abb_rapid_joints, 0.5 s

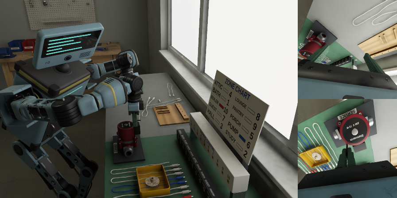R joints 130 17 -87 79 -82 98 -138, 558 -60 166, -1 -1 -100, -37 93 0, 4. L joints 127 54 -73 129 91 -92 51, 446 192 199, 32 -15 -94, 42 91 0, 110. Torso joints 347. Base. Camera 997 -986 737, -33 85 -40, 94 35 -4
T_ROB_R: MoveAbsJ [130.4,16.5,-86.9,79.5,-82.2,97.6,-137.8], vmax, fine, tool0;
T_ROB_R: g_MoveTo 4.4;
T_ROB_L: MoveAbsJ [127.2,54.3,-73.0,129.5,90.8,-91.5,50.6], vmax, fine, tool0;
T_ROB_L: g_MoveTo 109.9;
Set_torso [346.9];
Set_base [0.0,0.0,0.0];

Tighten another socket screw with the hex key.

T_ROB_R: MoveAbsJ [133.0,17.7,-90.2,80.6,-79.6,95.2,-71.6], vmax, fine, tool0;
T_ROB_R: g_MoveTo 0.3;
T_ROB_L: MoveAbsJ [127.6,54.2,-72.8,129.4,91.1,-91.8,50.6], vmax, fine, tool0;
Set_torso [344.3];
Set_base [0.0,-0.1,0.0];
